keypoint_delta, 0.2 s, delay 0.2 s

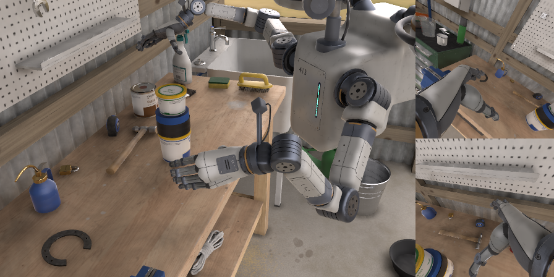R -199 510 1472, -24 79 -57, -94 -4 34, 96, tips 15 -36 106, 21 130 107, 3 130 109, -13 131 105, -30 123 86. L -40 522 782, -39 51 76, 90 3 44, 96, tips 15 12 123, 21 -106 124, 4 -106 125, -13 -107 122, -28 -104 102. Camera 817, -2 51 86, 100 4 0

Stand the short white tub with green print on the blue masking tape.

done
